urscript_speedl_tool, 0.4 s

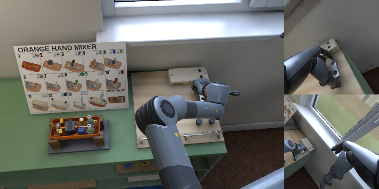R 522 606 579, 0 100 0, -40 0 92, 96, tips 17 -13 122, 29 106 123, 6 107 125, -18 107 121. L 299 983 627, 0 100 3, 23 2 -97, 51, tips 17 -1 124, 28 -91 125, 6 -44 75, -13 -40 67. Camera 1011, 3 84 53, 100 -4 0

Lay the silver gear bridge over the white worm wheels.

speedl(in_tool([0.000, 0.000, 0.000, 0.00, 0.00, 0.00]), a=5) # right
rq_move(0) # right
set_thumb([0.000, 0.000, 0.000]) # right
set_index([0.000, 0.000, 0.000]) # right
set_middle([0.000, 0.000, 0.000]) # right
set_ring([0.000, 0.000, 0.000]) # right
speedl(in_tool([0.000, 0.000, 0.000, 0.00, 0.00, 0.00]), a=5) # left
rq_move(154) # left
set_thumb([0.000, -0.017, 0.000]) # left
set_index([-0.001, 0.017, 0.000]) # left
set_middle([0.000, 0.000, 0.000]) # left
set_ring([0.000, 0.000, -0.003]) # left
